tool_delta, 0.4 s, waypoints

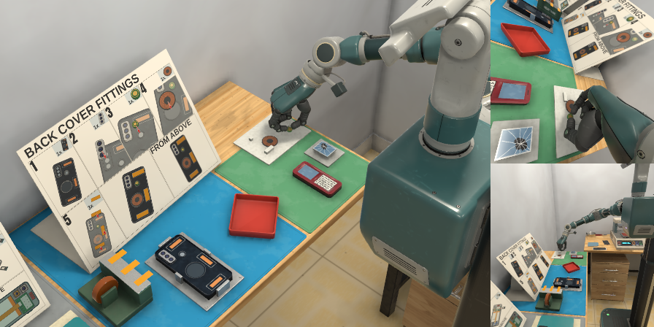R 89 1255 1377, 1 100 -1, -96 1 -28, 2, tips 18 34 106, 19 57 108, 7 44 64, -10 41 58, -22 41 52. Base. Camera 1294, -1 70 71, 100 1 0

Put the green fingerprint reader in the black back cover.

R565577494518502495498t500502499i501497498m500500503r500500501l501499502 B500500500
